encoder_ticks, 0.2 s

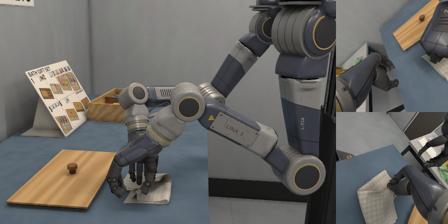R joints -6 39 -41 64 56 -86 -69, 415 82 46, -1 -8 -100, -38 92 -7, 0, tips 11 46 123, 21 47 124, 4 57 125, -13 47 122, -28 49 109. L joints 30 0 -17 118 7 -82 -11, 425 251 107, 0 0 -100, -100 -2 0, 36, tips 15 -22 124, 21 -72 125, 4 -73 125, -13 -73 121, -27 -75 109. Torso joints 636. Base. Camera 286 958 475, 9 -96 -26, -100 -10 2
1982,2492,1586,2778,2685,1072,1260,0,11,46,123,21,47,124,4,57,125,-13,47,122,-28,49,109,2385,2050,1860,3387,2133,1120,1926,36,15,-22,124,21,-72,125,4,-73,125,-13,-73,121,-27,-75,109,636,0,0,2048

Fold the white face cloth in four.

1950,2512,1571,2748,2707,1049,1198,0,20,77,106,19,30,116,5,46,120,-13,47,122,-28,49,109,2386,2050,1860,3387,2133,1120,1926,36,15,-22,124,21,-72,125,4,-73,125,-13,-73,121,-27,-75,109,636,0,0,2048
